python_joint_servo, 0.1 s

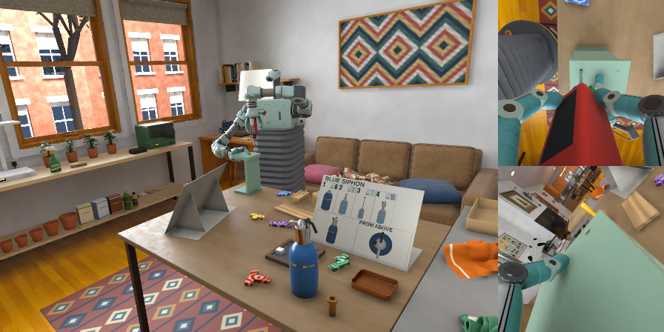R joints 36 33 -46 93 -72 49 -92, 499 -3 232, 17 98 -9, 12 -11 -99, 8, tips 0 -23 146, 1 5 144, -8 4 142. L joints 111 15 -94 90 -108 114 56, 461 29 391, 1 3 -100, 95 33 1, 38, tips 0 24 144, 20 -20 145, -29 -5 144. Torso joints 409. Base. Camera 2244 937 705, -85 -46 -26, -46 89 -7
right.servo_j([0.634, 0.572, -0.809, 1.630, -1.263, 0.853, -1.613])
right.gripper.move(0.008)
right.move_thumb(0.000, -0.023, 0.146)
right.move_index(0.001, 0.005, 0.144)
right.move_middle(-0.008, 0.004, 0.142)
left.servo_j([1.934, 0.268, -1.637, 1.577, -1.878, 1.992, 0.977])
left.gripper.move(0.038)
left.move_thumb(0.000, 0.024, 0.144)
left.move_index(0.020, -0.020, 0.145)
left.move_middle(-0.029, -0.005, 0.144)
torso.move(0.409)
base.move(0.000, 0.000, 0.000)

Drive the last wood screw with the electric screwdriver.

right.servo_j([0.664, 0.585, -0.843, 1.634, -1.301, 0.851, -1.572])
right.gripper.move(0.044)
right.move_thumb(-0.001, 0.016, 0.122)
right.move_index(-0.036, -0.021, 0.087)
right.move_middle(0.028, -0.016, 0.101)
left.servo_j([1.903, 0.268, -1.651, 1.587, -1.890, 1.971, 0.980])
left.gripper.move(0.024)
left.move_thumb(0.000, -0.013, 0.119)
left.move_index(-0.022, 0.012, 0.105)
left.move_middle(0.021, 0.014, 0.104)
